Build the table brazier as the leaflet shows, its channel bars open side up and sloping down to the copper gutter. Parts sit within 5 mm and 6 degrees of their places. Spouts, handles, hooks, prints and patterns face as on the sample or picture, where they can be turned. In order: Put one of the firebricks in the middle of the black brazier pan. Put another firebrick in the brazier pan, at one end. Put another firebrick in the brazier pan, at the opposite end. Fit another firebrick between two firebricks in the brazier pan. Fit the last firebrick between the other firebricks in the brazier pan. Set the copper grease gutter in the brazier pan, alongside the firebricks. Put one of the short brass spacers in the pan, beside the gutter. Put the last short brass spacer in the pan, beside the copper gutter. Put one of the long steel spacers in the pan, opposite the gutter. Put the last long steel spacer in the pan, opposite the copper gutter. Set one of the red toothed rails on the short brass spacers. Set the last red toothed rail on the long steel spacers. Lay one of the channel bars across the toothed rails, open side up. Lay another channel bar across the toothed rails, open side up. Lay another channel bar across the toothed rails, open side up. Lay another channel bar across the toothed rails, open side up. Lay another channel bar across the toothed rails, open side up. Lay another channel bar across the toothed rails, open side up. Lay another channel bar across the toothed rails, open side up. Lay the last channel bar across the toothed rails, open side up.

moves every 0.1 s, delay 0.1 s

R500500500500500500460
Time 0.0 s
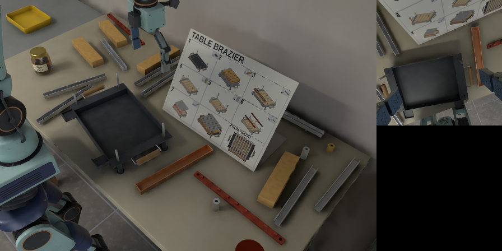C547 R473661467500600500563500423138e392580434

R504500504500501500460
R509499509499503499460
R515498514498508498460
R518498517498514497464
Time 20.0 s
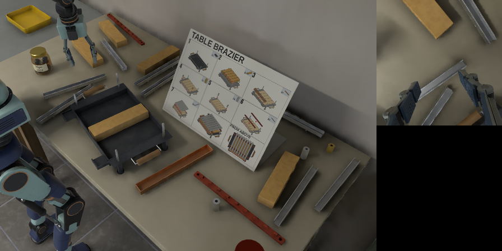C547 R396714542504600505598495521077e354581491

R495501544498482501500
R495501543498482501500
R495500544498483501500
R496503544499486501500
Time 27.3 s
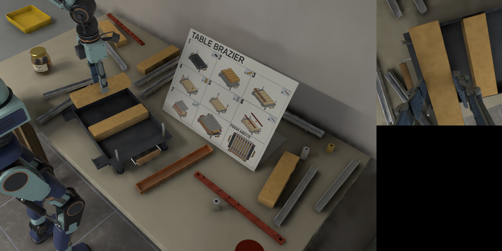C547 R424705489500600501559501419053e353580488

R499511500
R499502500500501500500
hold
hold
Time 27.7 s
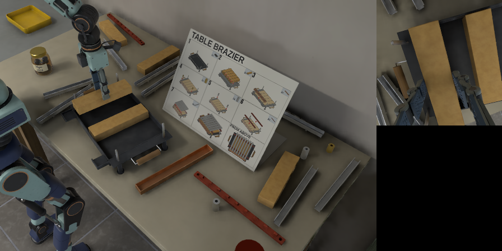C547 R424710489500600501558501419053e357582493

R499497500
hold
R500499500
R501501500
R501502500
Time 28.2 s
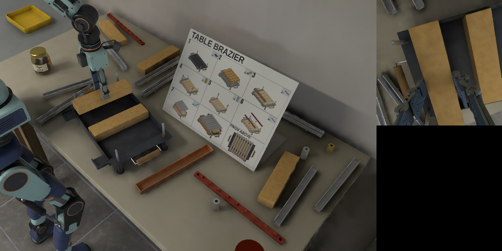C547 R424710489500600501558501419053e357583493

R501502499500500499500
R500503499
R500503500
R500502501
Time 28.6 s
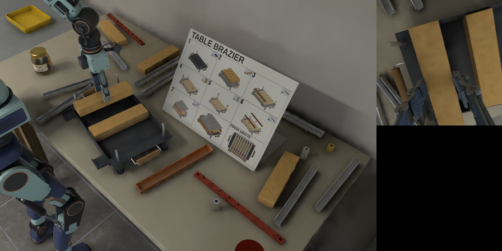C547 R424713489501600501558500419053e359583494

R500502500
R499503499
R500503500
R500502500
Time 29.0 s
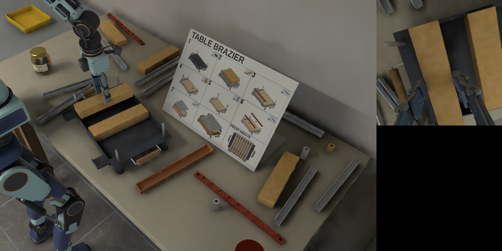C547 R424715489501600501559500419053e360584495

R499502501
R499502501
R499503501
R499503500
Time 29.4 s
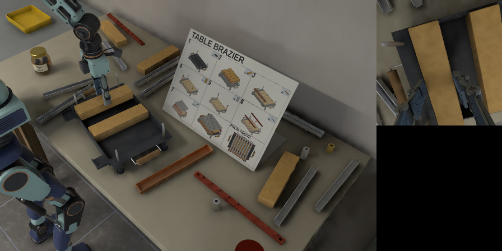C547 R424718489501600501559500419053e362585496

R499502500
R499502500
R499503500
hold
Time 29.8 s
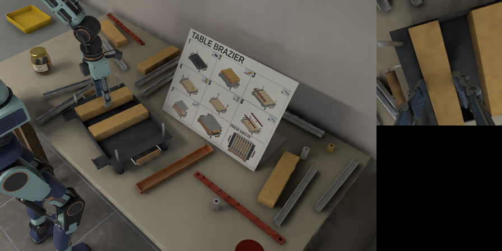C547 R424720490501600501558500419053e363586497

R500498500
hold
hold
R500500500500500500510
R500500500500500500507
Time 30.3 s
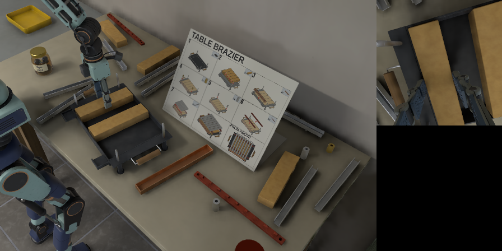C547 R424721490501600501559500419053e364586498

hold
hold
hold
hold
R499492501
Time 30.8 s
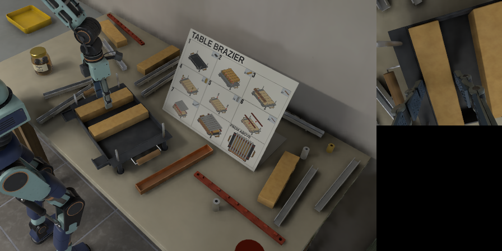C547 R424721490501600501559500419060e364586498

R498485505500499500517
R493485518500498500500
R488489531500496500500e480496504
R485494542499491500500
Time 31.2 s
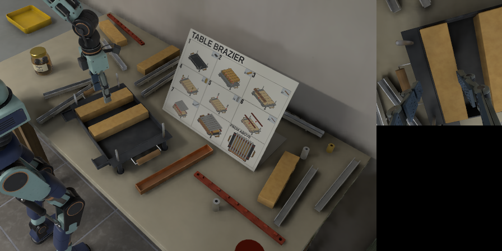C547 R422716495501600501560500420075e360584496

R483499547499486500500
R482501549500483500500
R483501548501482500500
R484501547501481500500
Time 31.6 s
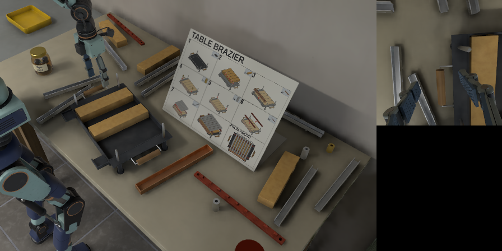C547 R415715515501600500576499435077e353584500

R484502548500481501500
R486502549500481501500
R488502549500481500500
R490501548501481500500
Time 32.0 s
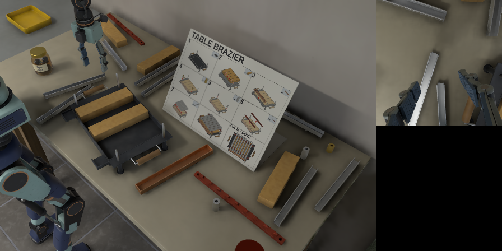C547 R409716537500600500591499459077e350586506

R492501549501481500500e498511521
R495502549501482500500e500514524
R497502551501481500500
R500502550501481500500
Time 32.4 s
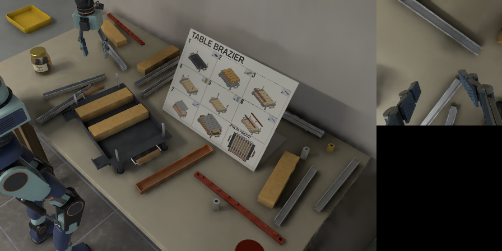C547 R406716556501600500599499483077e350591516

R502502550500481500500
R504502550500481500500
R506502551501481500500
R508501549501482500500
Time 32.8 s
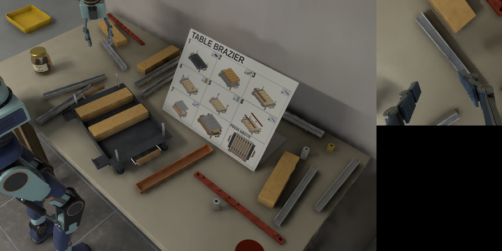C547 R407717580500600499599500516077e353600526

R508501550501481500500
R509502550501481500500e514534524
R509503550501483500500e514539524
R509505548501486500500
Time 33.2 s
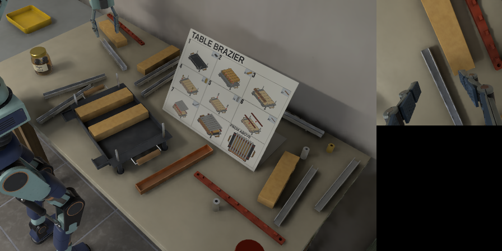C547 R410718599500600499592501540077e359614537

R508507545501490500500
R506510531
R503512518502499499500
R502507508
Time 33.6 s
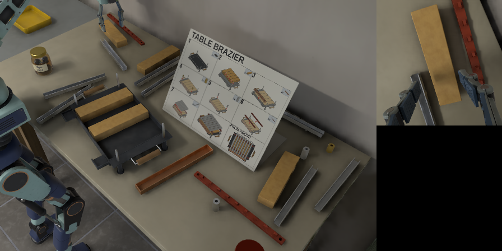C547 R414722618500600499585501553077e367634546

hold
hold
hold
R497502507
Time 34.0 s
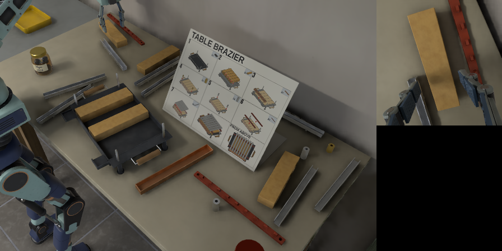C547 R414723619500600500585500553077e367636546

R493505513500499500500
R491510514
R492513512
R495513508
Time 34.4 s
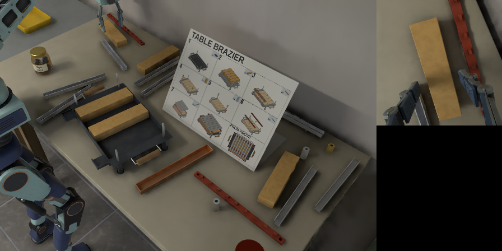C547 R411726624500600500584500554077e368642548

R499511503
R501506501
hold
R500500500
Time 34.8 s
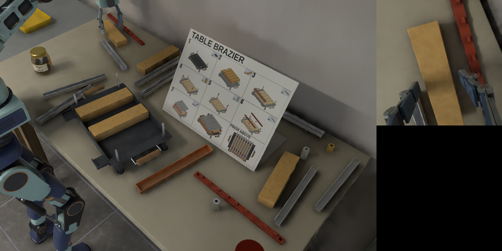C547 R411730626500600500584500554077e368647550

R500500499500500500464
hold
hold
hold
